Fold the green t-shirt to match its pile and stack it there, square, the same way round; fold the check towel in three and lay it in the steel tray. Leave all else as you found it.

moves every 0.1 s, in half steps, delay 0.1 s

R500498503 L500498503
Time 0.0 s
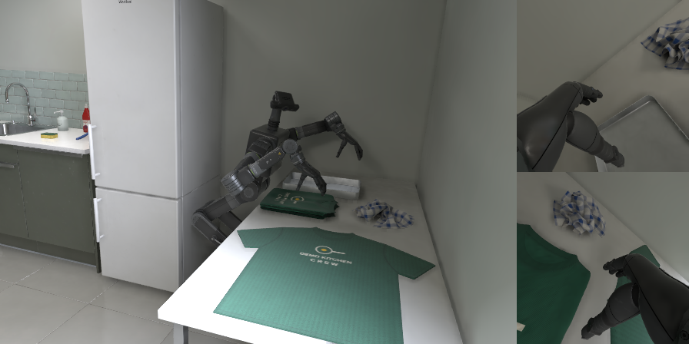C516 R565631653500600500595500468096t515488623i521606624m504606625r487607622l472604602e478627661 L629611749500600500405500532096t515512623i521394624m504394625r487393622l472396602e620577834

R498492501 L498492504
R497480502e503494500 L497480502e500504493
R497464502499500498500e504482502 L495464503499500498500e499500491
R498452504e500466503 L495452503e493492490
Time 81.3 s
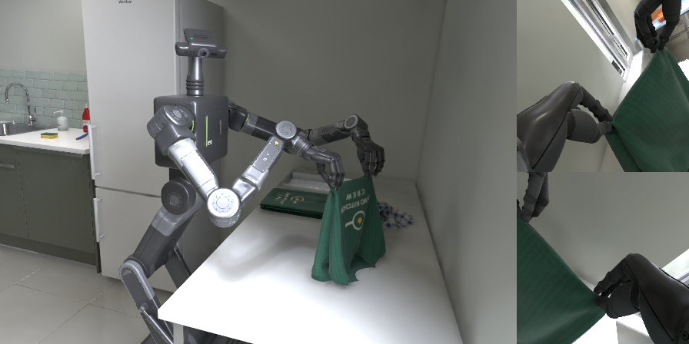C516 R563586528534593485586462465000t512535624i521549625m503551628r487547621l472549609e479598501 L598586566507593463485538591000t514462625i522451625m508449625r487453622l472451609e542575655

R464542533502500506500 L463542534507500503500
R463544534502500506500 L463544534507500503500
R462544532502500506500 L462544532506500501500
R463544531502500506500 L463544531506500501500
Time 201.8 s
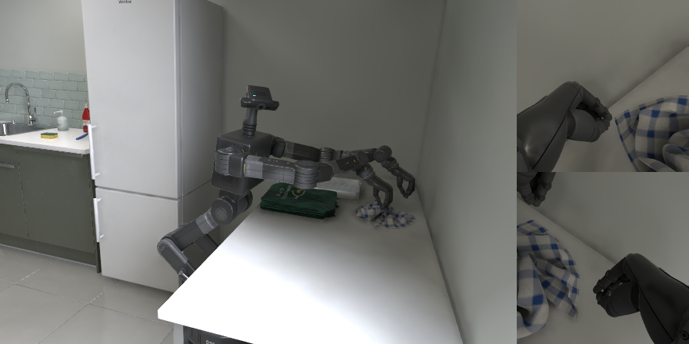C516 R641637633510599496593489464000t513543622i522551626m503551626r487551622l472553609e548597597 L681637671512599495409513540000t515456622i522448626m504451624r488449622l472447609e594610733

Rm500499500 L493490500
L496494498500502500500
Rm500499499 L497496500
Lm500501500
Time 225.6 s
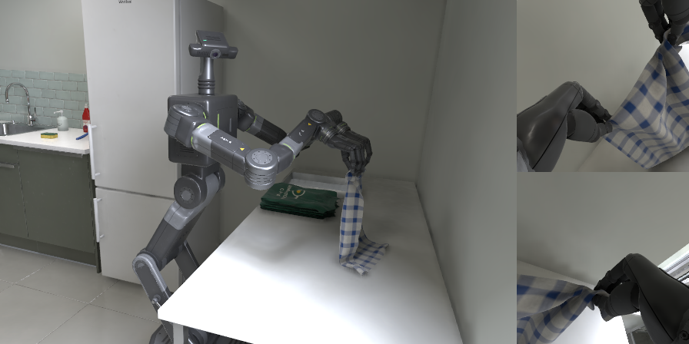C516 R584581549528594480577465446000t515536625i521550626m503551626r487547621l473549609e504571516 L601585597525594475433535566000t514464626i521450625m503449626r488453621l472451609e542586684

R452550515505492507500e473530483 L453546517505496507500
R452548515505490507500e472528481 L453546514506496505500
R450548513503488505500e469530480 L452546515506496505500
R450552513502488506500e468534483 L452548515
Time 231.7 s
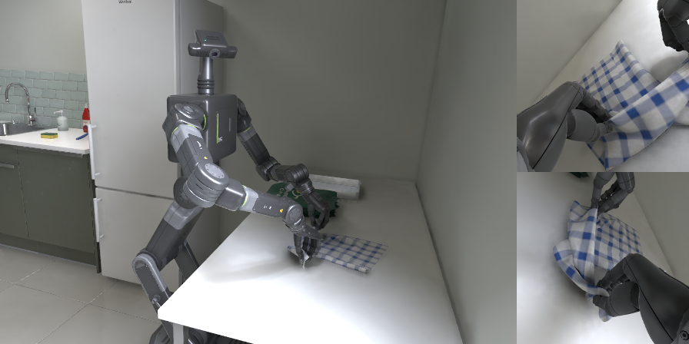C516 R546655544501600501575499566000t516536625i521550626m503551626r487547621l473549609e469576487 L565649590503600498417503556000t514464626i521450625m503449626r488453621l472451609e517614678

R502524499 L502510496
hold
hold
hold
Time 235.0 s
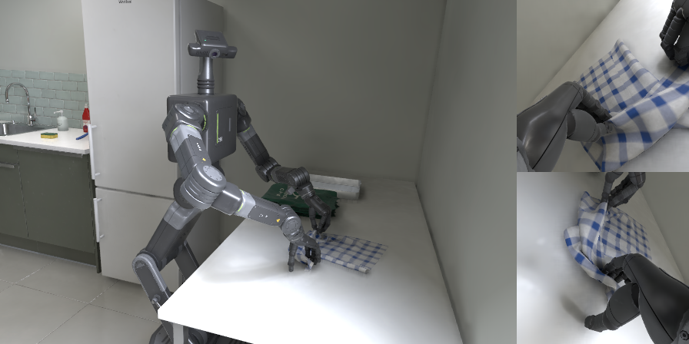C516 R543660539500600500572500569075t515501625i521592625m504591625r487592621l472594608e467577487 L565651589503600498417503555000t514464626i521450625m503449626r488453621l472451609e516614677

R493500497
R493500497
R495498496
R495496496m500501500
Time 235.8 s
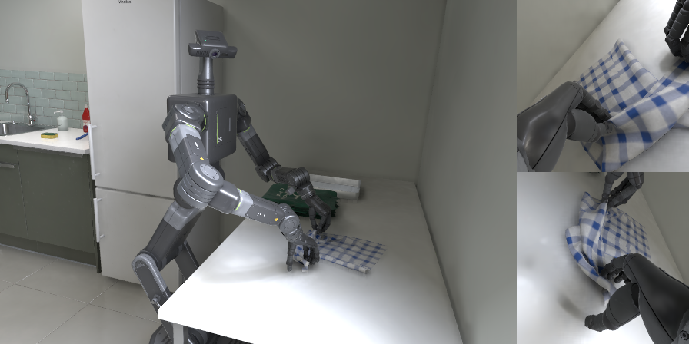C516 R541658537500600500572500569074t515502625i521591626m504592625r487592621l472594608e465576486 L565651589503600498417503555000t514464626i521450625m503449626r488453621l472451609e516614677

R498476501502512499500e494484492
R497476500500518497500
R496474498500522497500
R494474499502526499500
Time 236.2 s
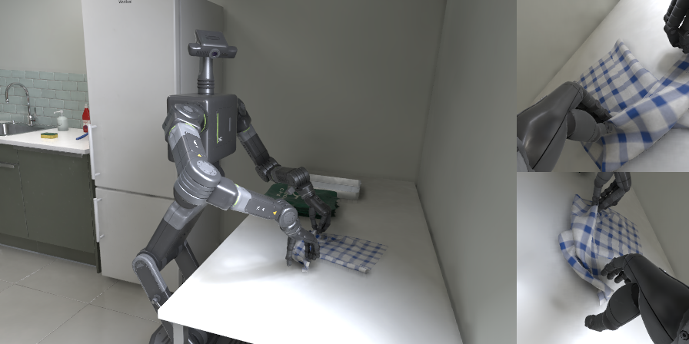C516 R541654537501600500578499562075t515502625i521591625m504592625r487592621l472594608e463573484 L566651589503600498417503555000t514464626i521450625m503449626r488453621l472451609e516614677

R496474498502528499500
R497476500502530499500
R498480501500532497500
R497484502500534497500
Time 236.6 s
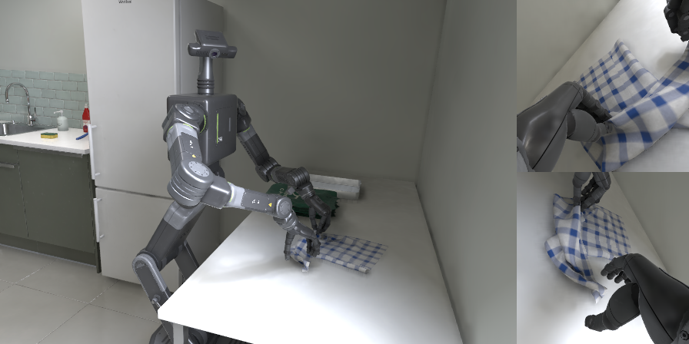C516 R541649536502600501589498546075t515502625i521591625m504592625r487592621l472594608e459573483 L565651589503600498417503555000t514464626i521450625m503449626r488453621l472451609e516614677

R498486504500534497500
R500486503502534499500
R500488503500534500500
R500490503499532498500
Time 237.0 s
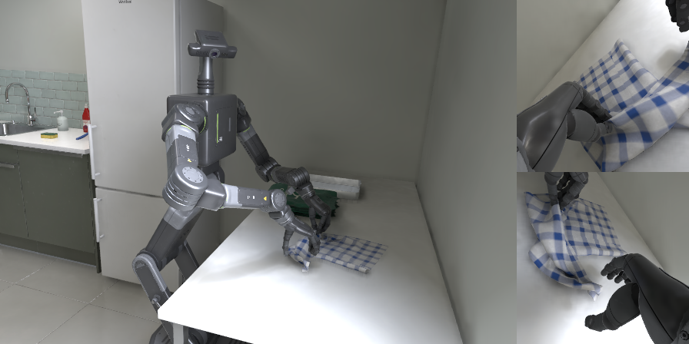C516 R541647537503600502597496524075t515502625i521591625m504592625r487592621l472594608e455577484 L565651589503600498417503555000t514464626i521450625m503449626r488453621l472451609e516614677

R500492503499530498500
R500494503500526497500
R498496501500524500500
R500496503500522500500
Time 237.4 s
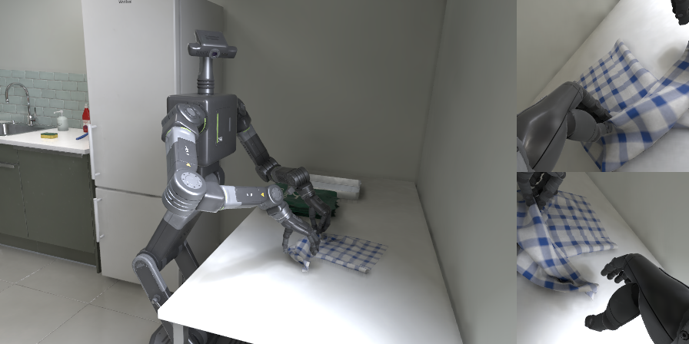C516 R541646537505600501600495504075t515502625i521591625m504592625r487592621l472594608e454581485 L565651589503600498417503555000t514464626i521450625m503449626r488453621l472451609e516614677

R500498503500518500500
hold
R498498501
R498498501500500500500
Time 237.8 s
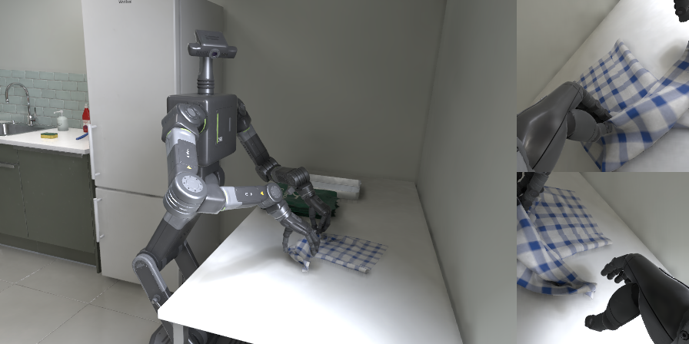C516 R541646537505600500600495494075t515502625i521591625m504592625r487592621l472594608e455584487 L565651589503600498417503555000t514464626i521450625m503449626r488453621l472451609e516614677

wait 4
R499498506
hold
hold
hold
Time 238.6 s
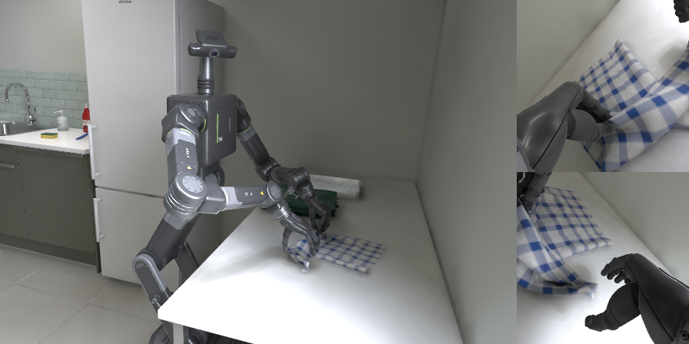C516 R541646537505600500600495494075t515502625i521591625m504592625r487592621l472594608e455584487 L565651589503600498417503555000t514464626i521450625m503449626r488453621l472451609e516614677

R493500497497502502500
R489502491495502503500
R484506484495502506500
R483510483493502507500
R482514486491504509500e503494498
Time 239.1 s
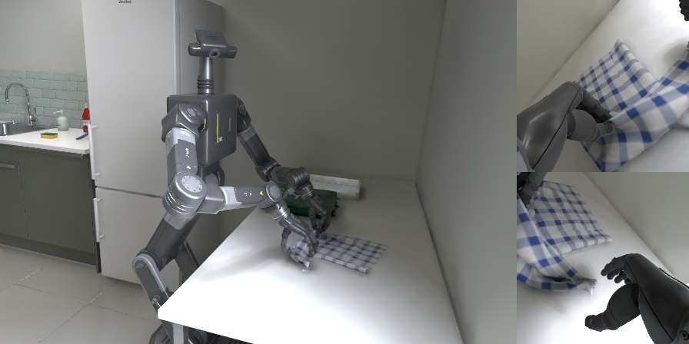C516 R539646536503600498600497493075t515502625i521591625m504592625r487592621l472594608e454584486 L565651589503600498417503555000t514464626i521450625m503449626r488453621l472451609e516614677

R485516489491504509500
R487518492491504509500
R490522493491504509500
R493526497491504509500
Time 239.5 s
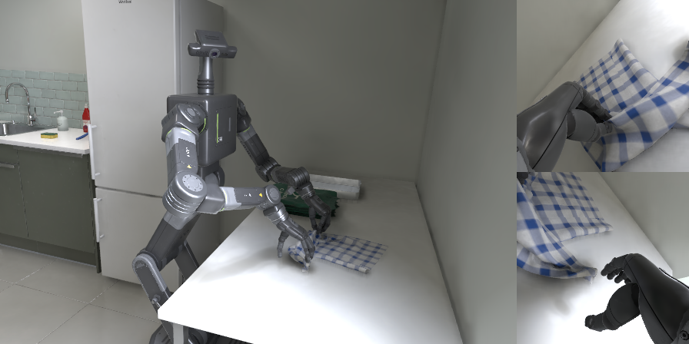C516 R536650532497600493600503491075t515502625i521591625m504592625r487592621l472594608e455583486 L565651589503600498417503555000t514464626i521450625m503449626r488453621l472451609e516614677

R496526501491504509500
R499526506
R500526507
R503524510
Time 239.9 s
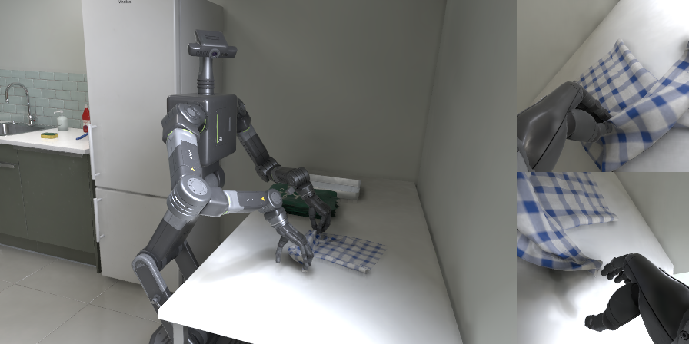C516 R535655531491599488599508488075t515502625i521591625m504592625r487592621l472594608e457586489 L565651589503600498417503555000t514464626i521450625m503449626r488453621l472451609e516614677

R503520510
R502512506
R500504503
R498500501i501501500
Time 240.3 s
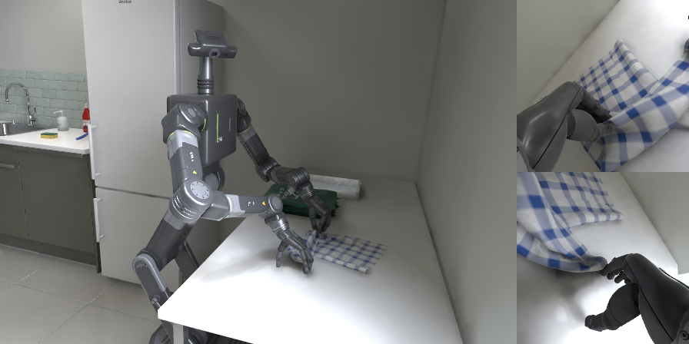C516 R535660533491599488599507488074t515502625i520591625m504592625r487592621l472594608e458589490 L565651589503600498417503555000t514464626i521450625m503449626r488453621l472451609e516614677

hold
hold
R500500497 L504500499
R500500493i501502500 L509498496
R501500487 L513498491
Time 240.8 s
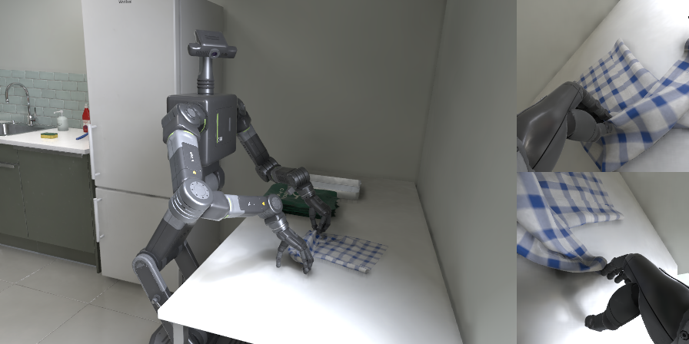C516 R535660533492599488599507488074t515502625i521591625m504592625r487592621l472594608e458589490 L566651589503600498417503555000t514464626i521450625m503449626r488453621l472451609e516614677

R503500483 L515498490
R503500480 L516498488
R502500479 L518498487
R502500479 L520498486e516492484
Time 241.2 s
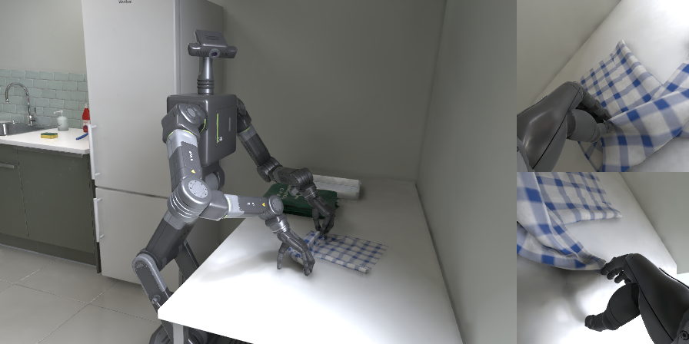C516 R536660530492599488599507488075t515502625i522593625m504592625r487592621l472594608e457588490 L569651587503600498417503555000t514464626i521450625m503449626r488453621l472451609e518614674

R502500479i499500500 L520498486e517492486
R504500478i499499500 L521498488
R503500476 L520498486
R503500476 L520498486
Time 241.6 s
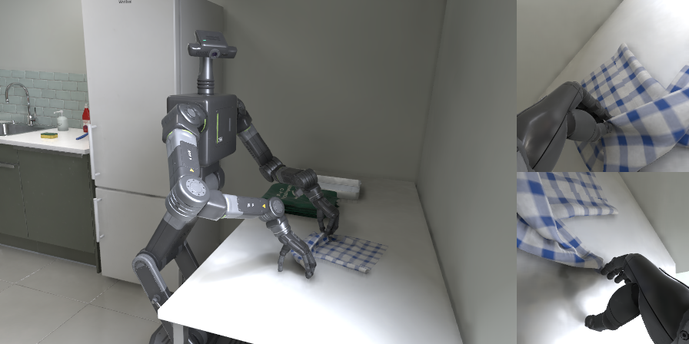C516 R536660526492599488599507488075t515502625i521592625m504592625r487592621l472594608e456586488 L573651584503600499417503555000t514464626i521450625m503449626r488453621l472451609e521612671

R502500479 L518498487
R502500482 L517498490
R502500482 L516498491
R501500484 L513498491
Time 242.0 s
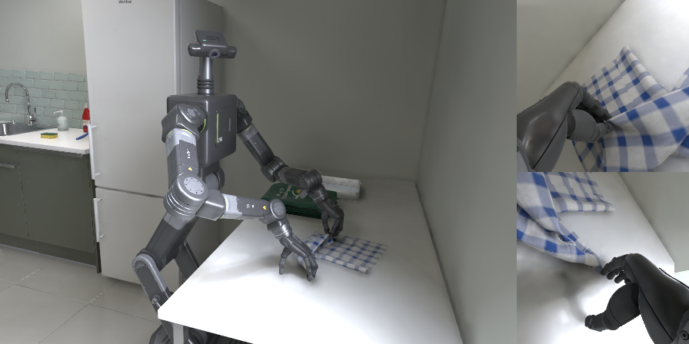C516 R537660522492599488599507488075t515502625i521592625m504592625r487592621l472594608e455585487 L576651581503600499417503555000t514464626i521450625m503449626r488453621l472451609e523611668

R501500487 L510498493
hold
L503498500
Ri499499500
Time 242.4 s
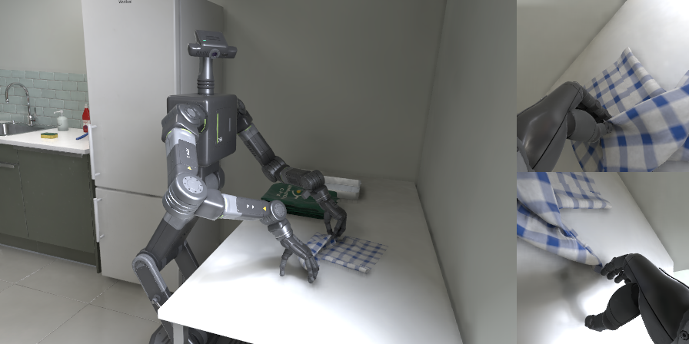C516 R538660519492599488599507488075t515502625i521592625m504592625r487592621l472594608e455584487 L579651579503600498417503555000t514464626i521450625m503449626r488453621l472451609e524611665

hold
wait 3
R498492501t500504500i500495500m500496500r500495500l501491502
R498486501t500509500i501489500m500490500r500490500l501486502
R501478502t500511500i501487500m500488500r500488500l500485501
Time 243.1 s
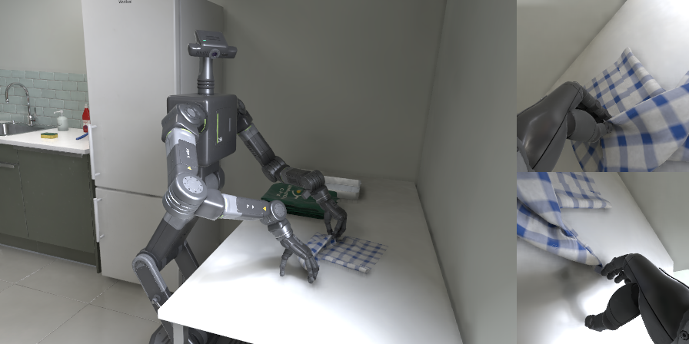C516 R537660519491599488599507488073t515503625i520591625m504591625r487591621l472592608e455584487 L579651579503600498417503555000t514464626i521450625m503449626r488453621l472451609e524611665

R501476502t500511500i500488500m500488500r500488500l500496500e505486494
R504478502502500499500t500510500i500495500m500495500r500495500l500497500
R507482503503500498500t500503500i500496500m500495500r500495500l500498500
R513486508505498497500t500503500m500496500
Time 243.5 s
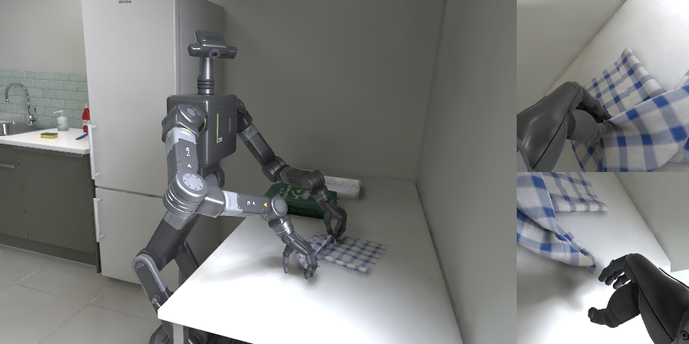C516 R538656519491599488599507488046t515516625i521576625m504578625r487577622l473579609e455582486 L579651579503600498417503555000t514464626i521450625m503449626r488453621l472451609e524611665

R519486513507496495500t500501500m500499500
R524490517508496494500t500508499i500496500m500498500
R527492517508496494500t500502500i500499500
R526494519508498494500
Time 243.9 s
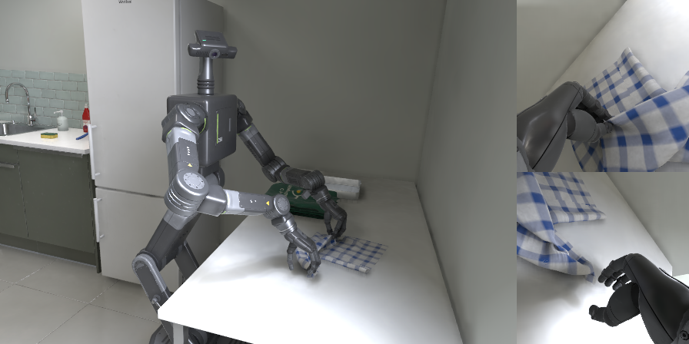C516 R542654521494600492599505490040t515519624i521574625m505575625r487575622l472577609e456582486 L579651579503600498417503555000t514464626i521450625m503449626r488453621l472451609e524611665

R523494518507498495500i500502500
R519498516507498495500i500501500
R515500511507496495500
R511502509505496497500
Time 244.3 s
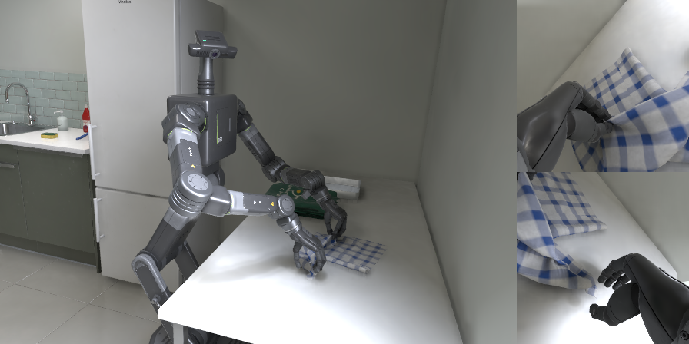C516 R547653524498600497600502492039t515520625i521574625m505574625r487575622l472577609e459583487 L579651579503600498417503555000t514464626i521450625m503449626r488453621l472451609e524611665

R507502507503498498500
hold
R501500504502500499500
R500498503
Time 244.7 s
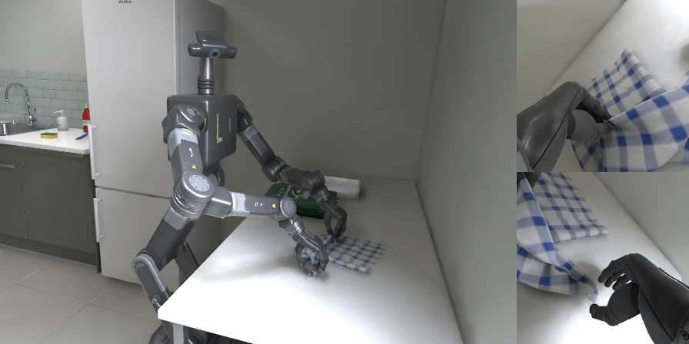C516 R549654525499600500600501494039t515520625i521574625m505574625r487575622l472577609e459584488 L579651579503600498417503555000t514464626i521450625m503449626r488453621l472451609e524611665

hold
hold
hold
R500502503500496500500
R500508503500492500500
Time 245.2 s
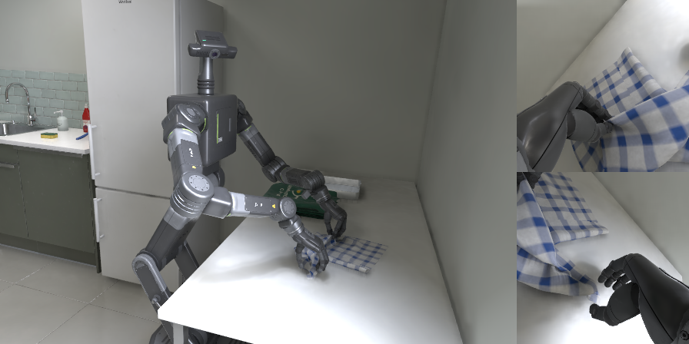C516 R549654525500600500600500494039t515520625i521574625m505574625r487575622l472577609e459584488 L579651579503600498417503555000t514464626i521450625m503449626r488453621l472451609e524611665

R502514503500490500500
R503516505500488500500
R502518506500486500500
R501518504499486498500
